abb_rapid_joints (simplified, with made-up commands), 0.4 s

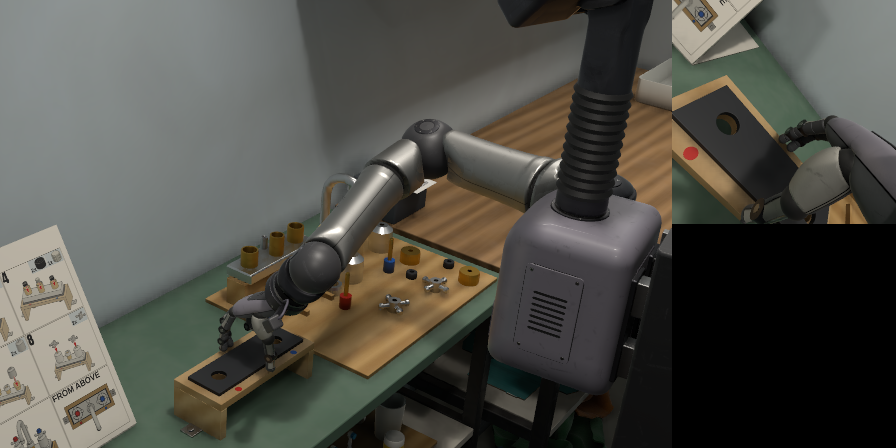R joints 91 20 71 108 -133 -79 106, 473 54 74, 1 1 -100, 99 -12 1, 70, tips 12 -2 105, 20 80 105, 5 81 105, -8 34 54. Torso joints 771. Base. Camera -210 1127 928, 41 -79 -45, -87 -49 7
MoveAbsJ [91.1,19.5,71.4,108.4,-132.9,-79.2,106.0], v10, fine, tool0;
g_MoveTo 70.2;
Set_thumb [12.4,-2.1,104.6];
Set_index [20.3,80.3,105.4];
Set_middle [5.3,81.2,105.2];
Set_ring [-8.5,33.8,54.2];
Set_torso [770.5];
Set_base [0.0,0.0,0.0];

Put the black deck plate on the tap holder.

MoveAbsJ [92.3,20.2,72.2,109.0,-131.3,-79.4,105.1], v20, fine, tool0;
g_MoveTo 70.8;
Set_thumb [12.4,-0.5,104.6];
Set_index [20.3,78.3,105.4];
Set_middle [5.3,81.3,105.9];
Set_ring [-8.5,33.9,55.0];
Set_base [-0.2,0.1,0.0];
